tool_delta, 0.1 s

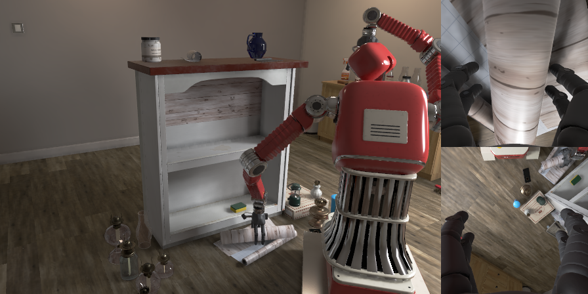R 694 165 1713, 0 100 0, -97 0 24, 126, tips 18 -74 147, 18 74 147, -18 74 147, -18 -74 147. L 212 1051 1631, 0 100 0, -5 0 100, 101, tips 18 58 147, 18 -59 147, -18 -59 146, -18 58 147. Camera 1082, 0 32 95, 100 -1 0

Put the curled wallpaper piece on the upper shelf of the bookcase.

R500500500 L500499511500500500501i500500500m500500500r500500500
